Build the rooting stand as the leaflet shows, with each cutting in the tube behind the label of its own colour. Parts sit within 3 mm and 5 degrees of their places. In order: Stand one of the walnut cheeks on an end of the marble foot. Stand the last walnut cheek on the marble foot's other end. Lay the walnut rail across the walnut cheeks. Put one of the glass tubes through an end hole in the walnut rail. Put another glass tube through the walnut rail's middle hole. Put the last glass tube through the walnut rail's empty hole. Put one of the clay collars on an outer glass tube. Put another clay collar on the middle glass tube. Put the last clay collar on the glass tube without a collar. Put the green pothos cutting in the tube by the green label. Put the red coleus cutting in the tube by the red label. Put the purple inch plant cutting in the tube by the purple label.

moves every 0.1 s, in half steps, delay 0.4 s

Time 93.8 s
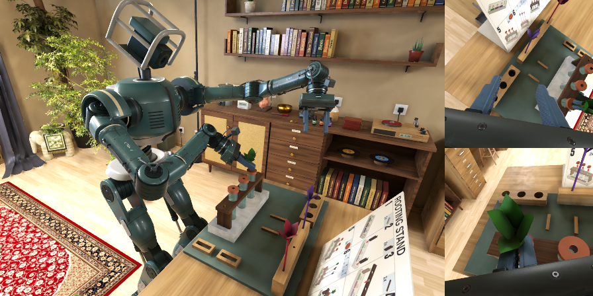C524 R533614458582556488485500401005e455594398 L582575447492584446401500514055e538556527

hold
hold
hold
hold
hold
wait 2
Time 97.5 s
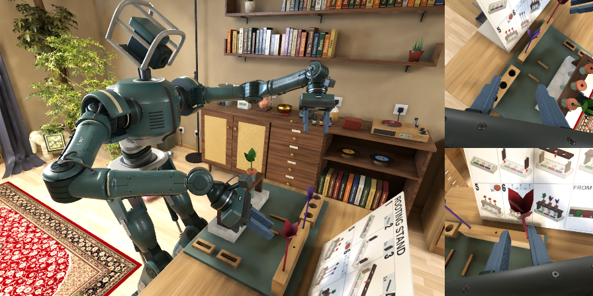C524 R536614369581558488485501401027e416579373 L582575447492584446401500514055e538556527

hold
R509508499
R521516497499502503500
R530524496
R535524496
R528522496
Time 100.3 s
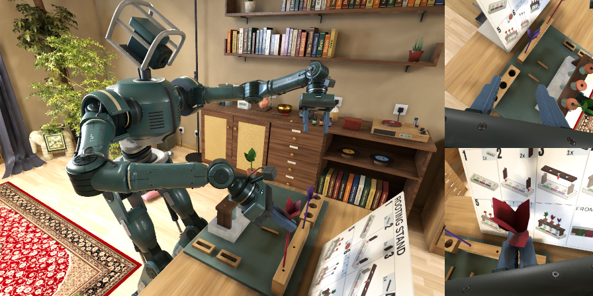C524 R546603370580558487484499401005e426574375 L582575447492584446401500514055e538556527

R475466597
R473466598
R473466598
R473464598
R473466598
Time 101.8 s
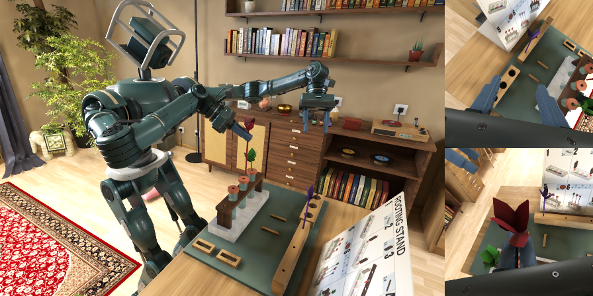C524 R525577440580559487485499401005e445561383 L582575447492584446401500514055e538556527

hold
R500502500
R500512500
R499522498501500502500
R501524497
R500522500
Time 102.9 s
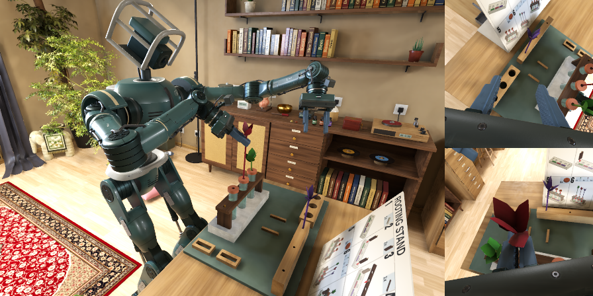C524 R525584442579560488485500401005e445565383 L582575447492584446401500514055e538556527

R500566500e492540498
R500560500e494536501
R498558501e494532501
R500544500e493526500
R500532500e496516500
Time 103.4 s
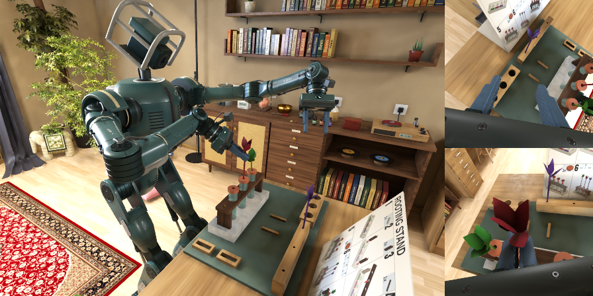C524 R525600442579560488485500401005e444574383 L582575447492584446401500513055e538556527

R500524500
R500518500
R498510501
hold
R500500500
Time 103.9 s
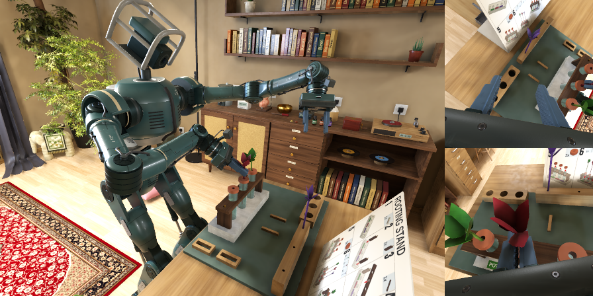C524 R524613442579560488485500401005e443581383 L582575447492584446401500514055e538556527

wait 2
R500498500502500499500
R501496502501500497500
R501498502
R501502502
R500504500
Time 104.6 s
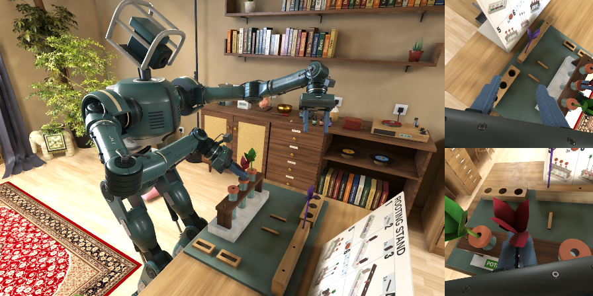C524 R524615442580559489485501401005e442581383 L582575447492584446401500514055e538556527

hold
hold
hold
R500500500500500500521
hold
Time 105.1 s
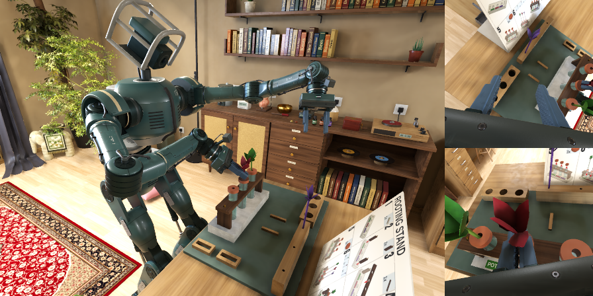C524 R525615442580559489485501401005e442582383 L582575447492584446401500514055e538556527

hold
hold
hold
hold
hold
hold
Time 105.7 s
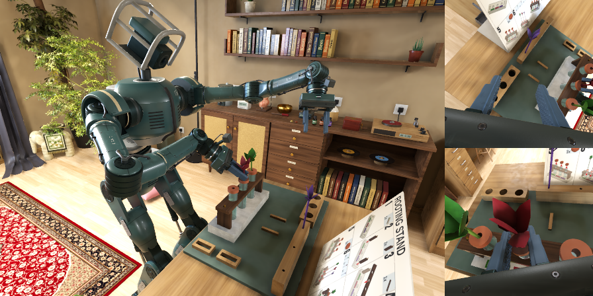C524 R525615442580559489485501401026e442582383 L582575447492584446401500514055e538556527

R485490502
R466476506
R448460509
R435450507
R439454498e475472480
R454464480e464472477
R482480453e445478472
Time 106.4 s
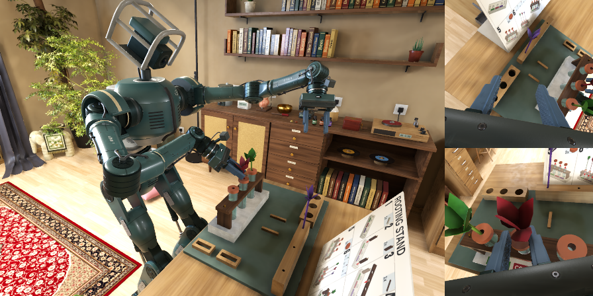C524 R521612443580559489485501401026e441581382 L582575447492584446401500514055e538556527

R505496428
R523506411
R531514406
R539514406
R546516411499500498500e469492495
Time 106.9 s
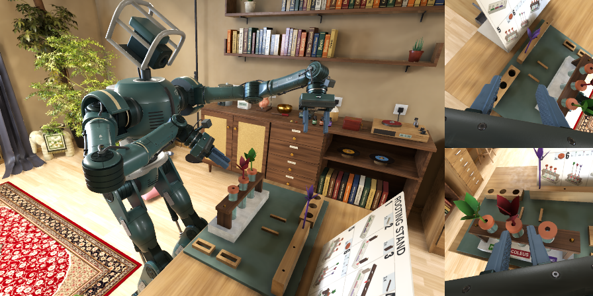C524 R508602436580559488485501401026e427574375 L582575447492584446401500513055e538557527

R563516434
R582516458
R594516483
R599514501
R603514507e588506533
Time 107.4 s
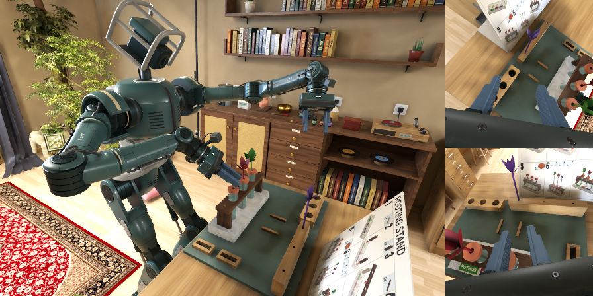C524 R517605414580559488485501401026e416574372 L582575447492584446401500514055e538556527

R602514508e586500538
R592516507499500498500
R579518505
R555520503
R533516502
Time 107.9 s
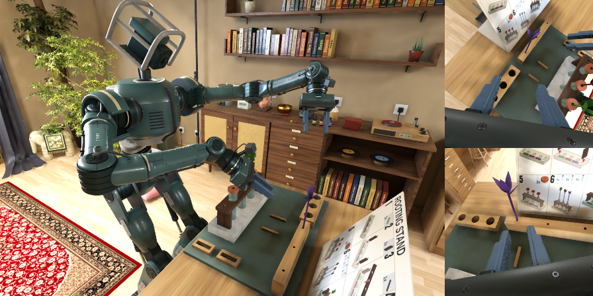C524 R543610409580558488485501401026e433576378 L582575447492584446401500513055e538557527

R515510503
hold
R499500503
hold
hold
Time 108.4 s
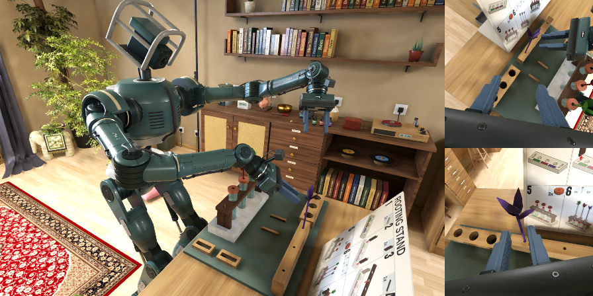C524 R562615409581558488485500401026e448578386 L582575447492584446401500514055e538556527

hold
R511508498
R523516496498500501500
R532524495
R534526494
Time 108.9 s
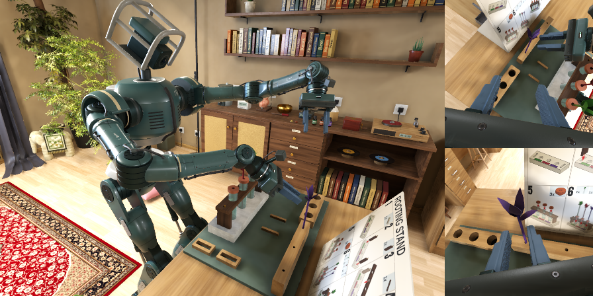C524 R562615410581558488485500401026e448578386 L582575447492584446401500514055e538556527

R528520496
R520512498
R511506498
hold
hold
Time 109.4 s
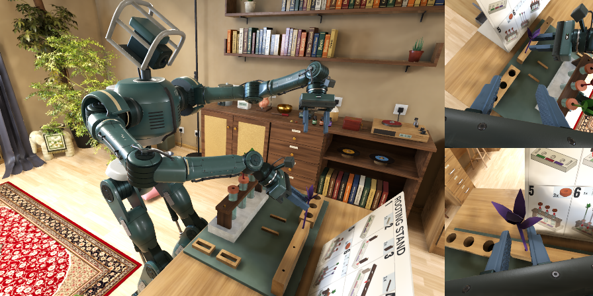C524 R570620408581558488485499401026e454580392 L582575447492584446401500514055e538556527

R500500500500500500481
hold
hold
hold
hold
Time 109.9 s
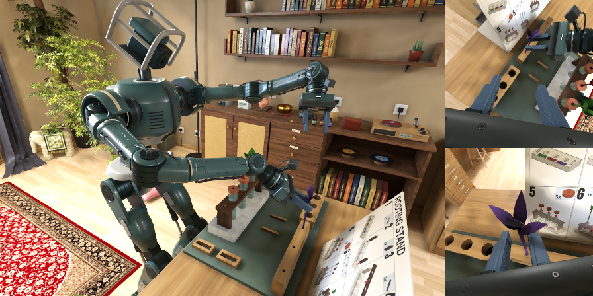C524 R571621408581558488485499401026e455581393 L582575447492584446401500514055e538556527

hold
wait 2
R500482500
R500460500
R499438498e499462491
R497426499
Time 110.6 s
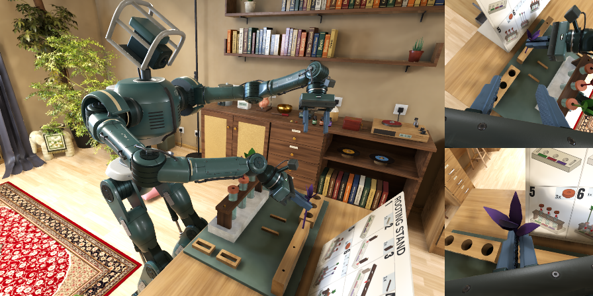C524 R571621408581558488485499401005e455581393 L582575447492584446401500514055e538556527

R492430502
R480444509
R455454514
R431460521
R418458526
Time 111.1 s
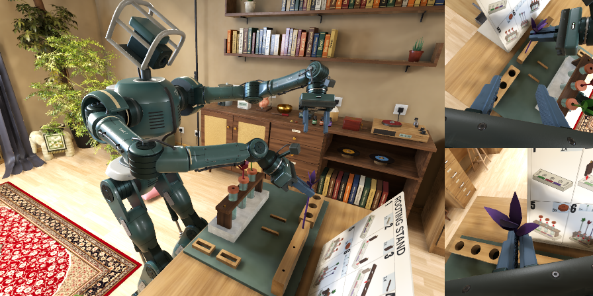C524 R571607408581558487485499401005e455574391 L582575447492584446401500514055e538556527

R413458529e447476464
R411460530e449474467
R410460528e450476473
R410458528
R411460530
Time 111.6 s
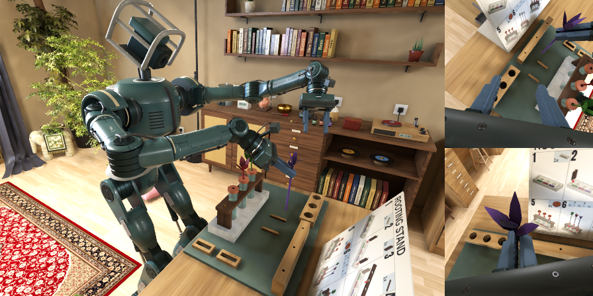C524 R554595413581558487485499401005e446568384 L582575447492584446401500514055e538556527

R413460529
R416460527
R431470524e466476489
R448482518
R469498511
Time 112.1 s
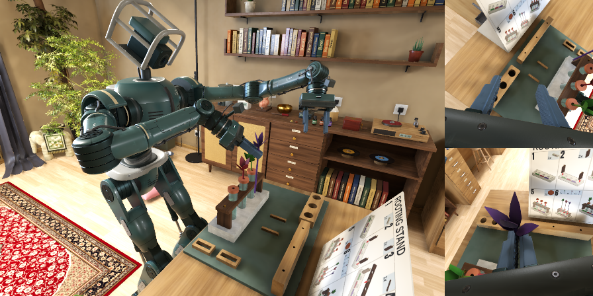C524 R529583421581558487485499401005e433562377 L582575447492584446401500514055e538556527

R487510505
R496512500500498500500
hold
hold
R501500502
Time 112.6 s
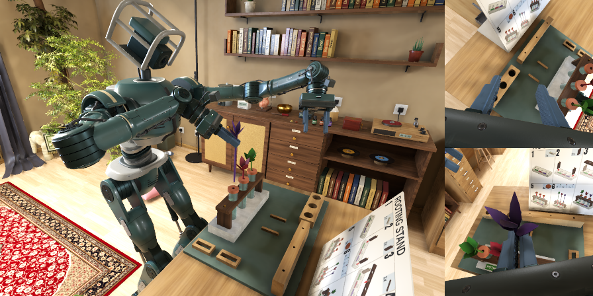C524 R515579426580558487485499401005e425558374 L582575447492584446401500514055e538556527

hold
hold
R500512500502500499500
R500522500504500500500
R500524500
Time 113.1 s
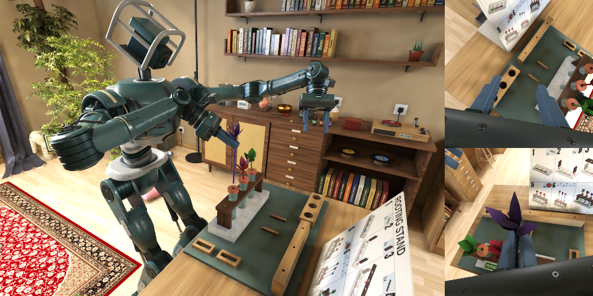C524 R515579426581558488486499401005e424559374 L582575447492584446401500514055e538556527

R500522500
R500530500
R500540500
R500554500
R500562500
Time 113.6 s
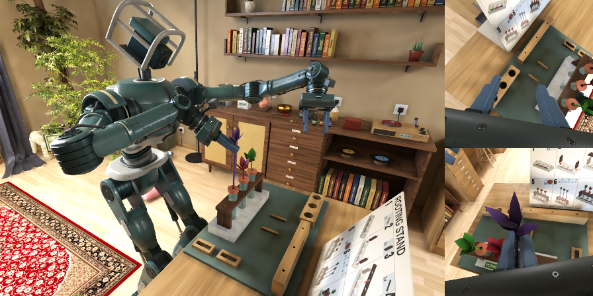C524 R515584426581558489486501401005e423562373 L582575447492584446401500514055e538556527

R500564500e496532500
R500564500e496526500
R499562498
R500558500
R500544500
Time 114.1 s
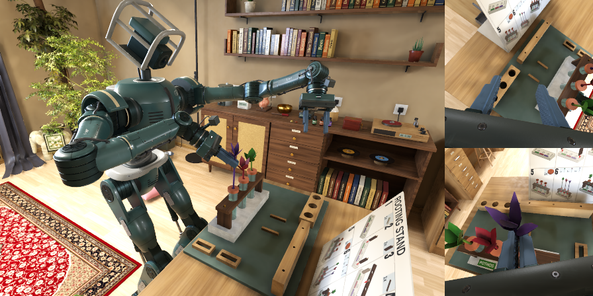C524 R515599426581558489486501401005e423570373 L582575447492584446401500514055e538556527

R498532501
R500522500
R500518500
R500510500
R500504500
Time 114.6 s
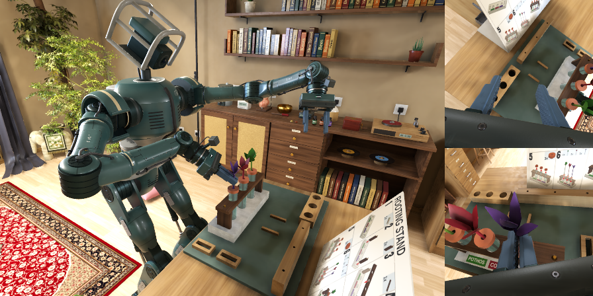C524 R514611426581558490486502401005e422576374 L582575447492584446401500514055e538556527

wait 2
R498498501
R498496501498500501500
R500498500
R500502500
hold
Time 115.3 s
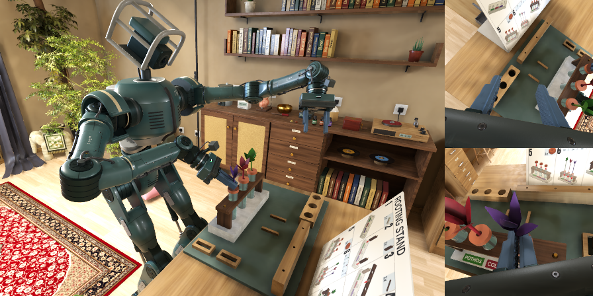C524 R514615426581558490486502401005e422579374 L582575447492584446401500514055e538556527

hold
hold
R500500500500500500521
hold
hold
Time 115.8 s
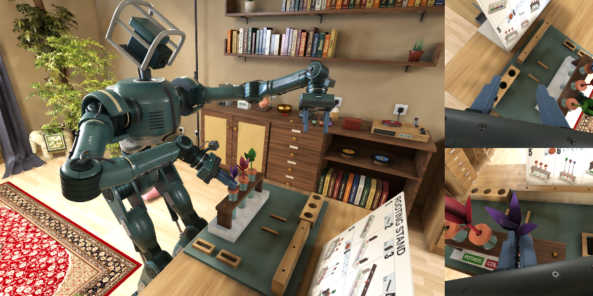C524 R514615426581558489486501401005e422579374 L582575447492584446401500514055e538556527

hold
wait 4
R485492502
R468482505501500502500
R457484502502498511500e475470489
R452492500501494522534
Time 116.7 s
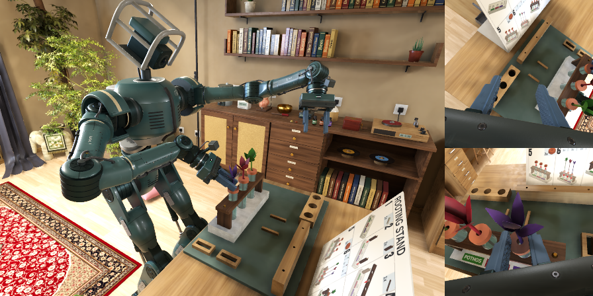C524 R514615426581558489486501401026e422579374 L582575447492584446401500514055e538556527

R449496499503490529500
R451498498504490530500
R458494494503492529500
R466488489502492524500
R469470474501492522500
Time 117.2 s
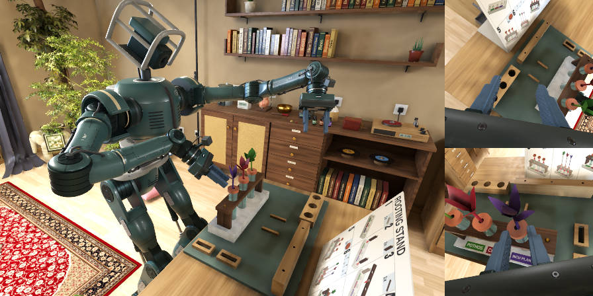C524 R504612427574567492489500401031e415572372 L582575447492584446401500514055e538556527

R470452460501492522500
R475442452500492521500
R482442453501492518500
R489456465501494513500
R493474479501498509500
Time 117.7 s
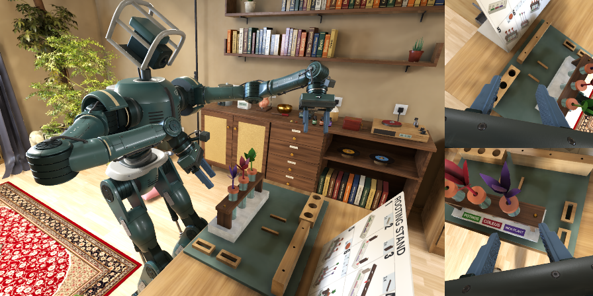C524 R493607422556583498497500400060e407563371 L582575447492584446401500514055e538556527

R497488490500500504500
hold
hold
hold
hold
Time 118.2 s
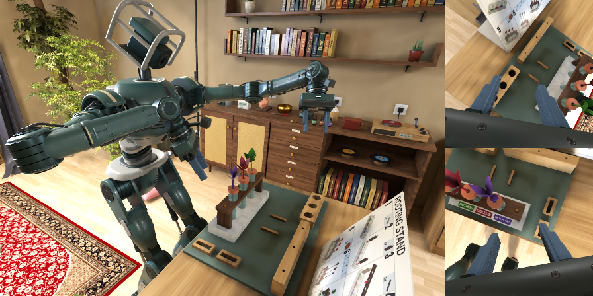C524 R490596413545589501502500400060e403559371 L582575447492584446401500514055e538556527

hold
hold
hold
hold
hold
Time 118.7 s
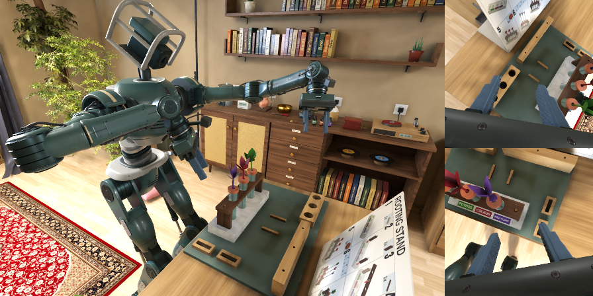C524 R490595412545589501502500400060e403559371 L582575447492584446401500514055e538556527

hold
hold
hold
hold
hold
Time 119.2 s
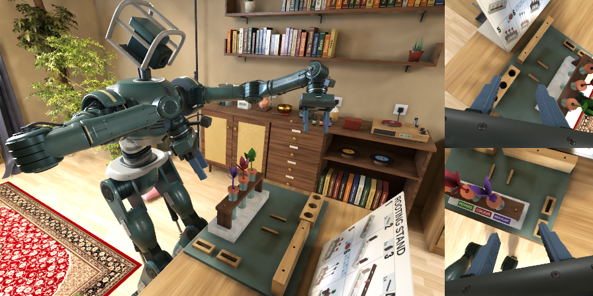C524 R490595412545589501502500400060e403559371 L582575447492584446401500514055e538556527

done
